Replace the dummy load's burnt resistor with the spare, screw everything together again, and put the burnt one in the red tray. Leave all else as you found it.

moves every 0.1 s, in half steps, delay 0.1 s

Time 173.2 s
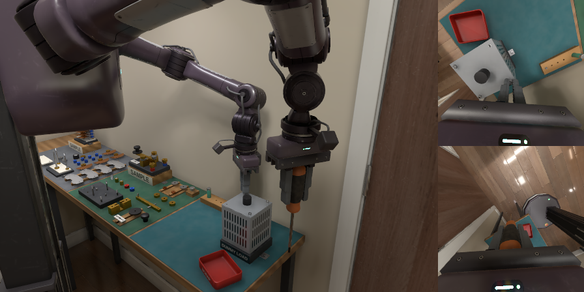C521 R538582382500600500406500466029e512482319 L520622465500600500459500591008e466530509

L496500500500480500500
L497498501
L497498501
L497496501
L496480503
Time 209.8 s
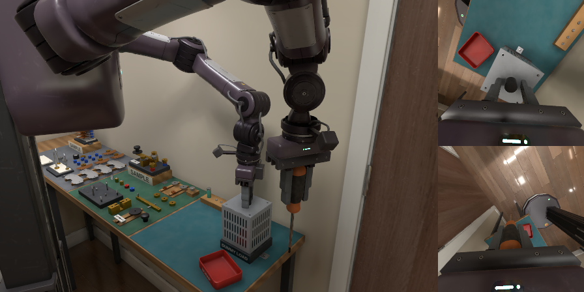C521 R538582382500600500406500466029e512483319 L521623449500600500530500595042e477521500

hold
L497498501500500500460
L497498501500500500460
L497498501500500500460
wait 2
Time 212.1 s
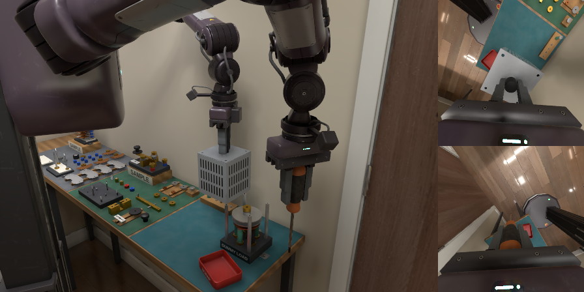C521 R538581382500600500406500466029e512483319 L499582451501600500530500595025e469485513

L416556506
L432572503
L446584502
L458594502
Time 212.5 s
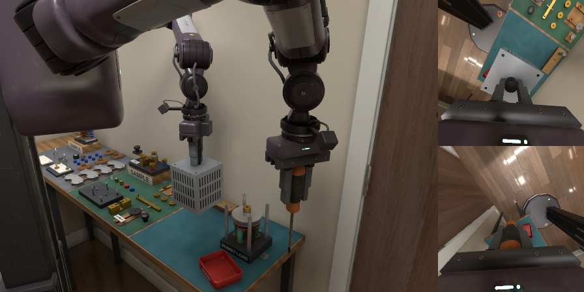C521 R538582382500600500406500466029e512483319 L482596451500600500530500595025e469496516

L469598503
L478598502
L487588502
L493574501e493558496
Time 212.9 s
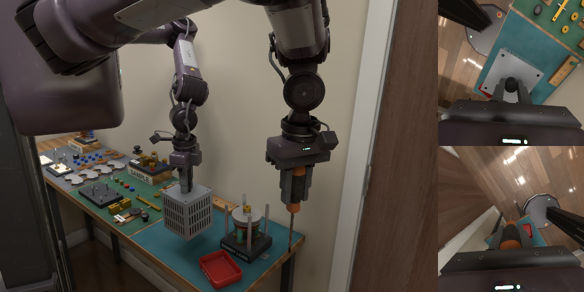C521 R538582382500600500406500466029e512483319 L476619452500600500530500595025e469511514

L496556500e487554499
L497538501
L497522501
hold
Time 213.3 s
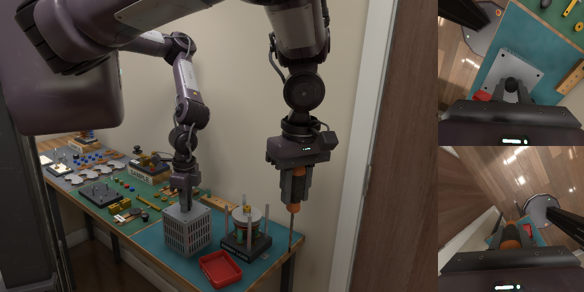C521 R538582382500600500406500466029e512483319 L476631452500600500530500595025e468520513

hold
L497500501500500500517
hold
hold
hold
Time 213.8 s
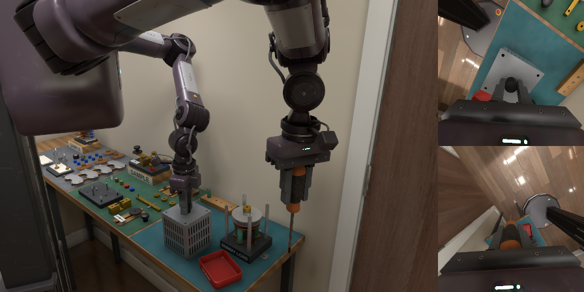C521 R538582382500600500406500466029e512483319 L476631452500600500530500595026e467520513

hold
hold
L497494501
L497472501
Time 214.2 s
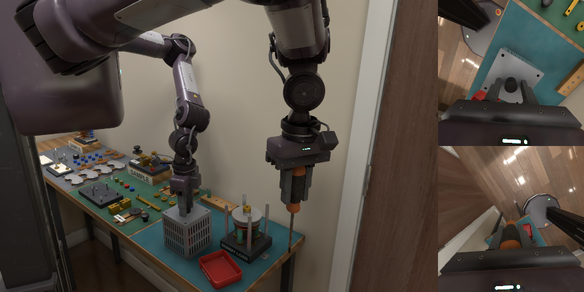C521 R538582382500600500406500466029e512483319 L476631452500600500530500595042e468520514

L498452499500504500492
L500458500500522500500
L502474501500546500500e511470497
L504482500500572500500e518462492
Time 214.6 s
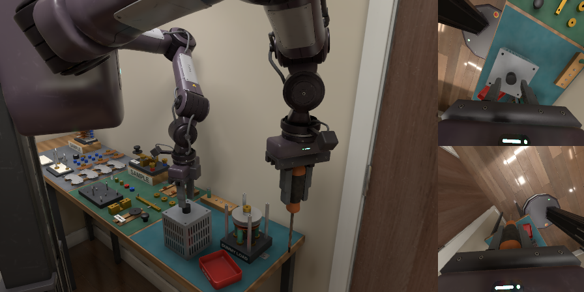C521 R538582382500600500406500466029e512483319 L476623452500600500547500588034e468514514

L509486500500590500500e519464486
L516490500500598500500e520468481
L521490500500602500500e512480486
L526492498500604500500e511484488
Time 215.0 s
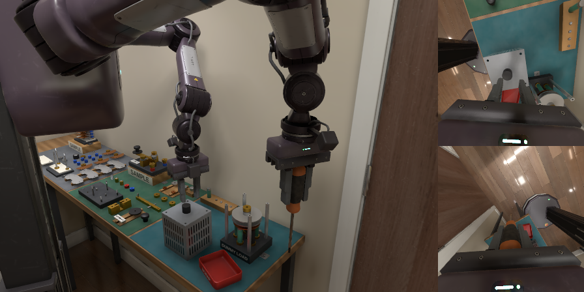C521 R538582382500600500406500466029e512483319 L480620452500600500594500533034e472507511

L532494500500604500500
L538494498498604499500e510488487
L539496499498604499500e508490490
L539498499500604500500e510498487
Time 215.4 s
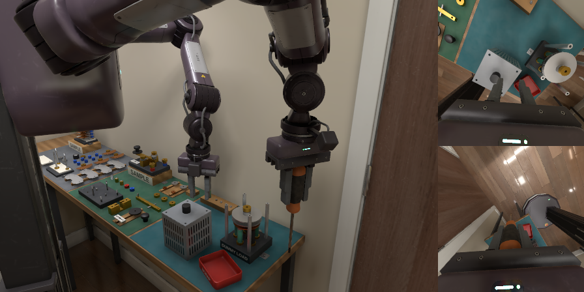C521 R538582382500600500406500466029e512482319 L489619451500600500590500455034e475504508

L542498498501604498500e508506486
L543500496501604498500e510502485
Re504498505 L545500497498604499500e511500483
L544502499500604500500e511498481
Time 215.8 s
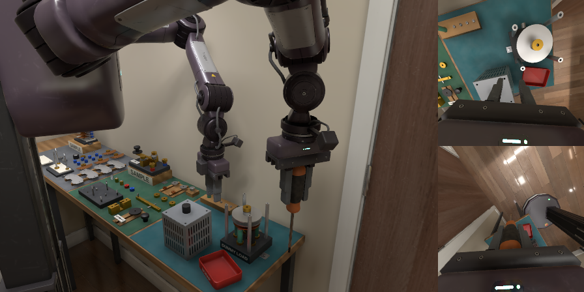C521 R538581382500600500406500466029e512483319 L499619450500600500530500405034e477504505

L544502499500604500500e512504479
L544502499500604500500e511502481
L542504498498604499500e513502477
L539504499499604497500e513506477
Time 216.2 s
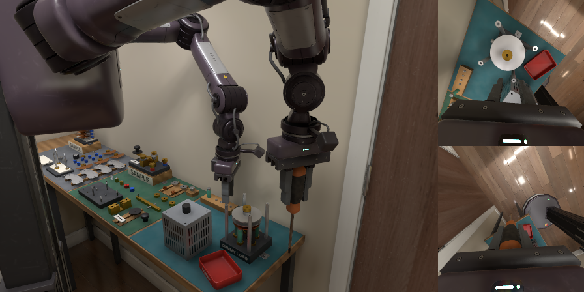C521 R538582382500600500406500466029e512483319 L509620450499600500453500412034e480504500

L537504500501604498500e510506478
L532504500500604500500e515494469
L529504498498606499500e516488468
L523504499500604500500e512500475
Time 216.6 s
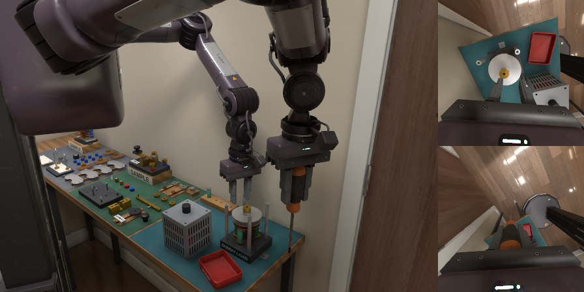C521 R538582382500600500406500466029e512483319 L517622449500600500404500473034e483503494

L518504501500600500500e508506482
L511504501500590500500e508500482
L506502501499576497500e509486480
L500502500498554499500
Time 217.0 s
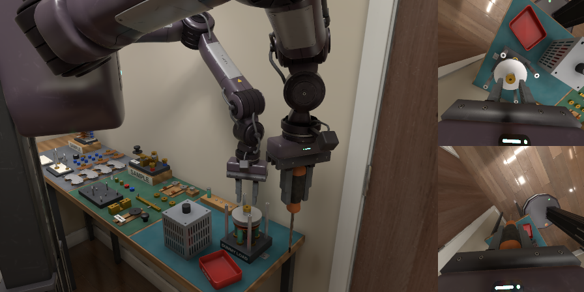C521 R538582382500600500406500466029e512483319 L521623449500600500409500541034e484502490

L497500501500536500500
L497500501500518500500
hold
hold
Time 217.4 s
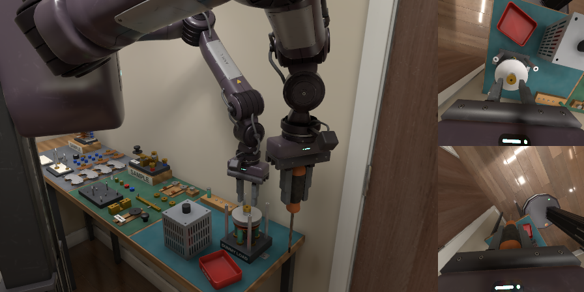C521 R538582382500600500406500466029e512483319 L521623449500600500417500555034e485500489

hold
hold
L496498503
L495498504
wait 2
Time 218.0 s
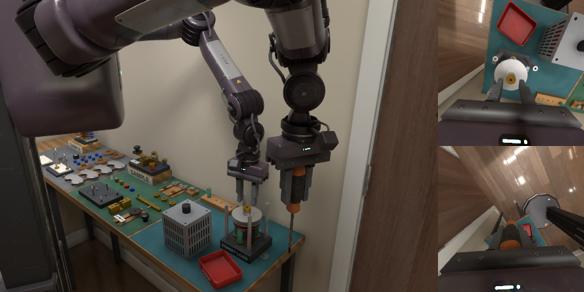C521 R538582382500600500406500466029e512483319 L521623449500600500417500555034e485500489

hold
L497514501
L497528501
L497530501
L497522501
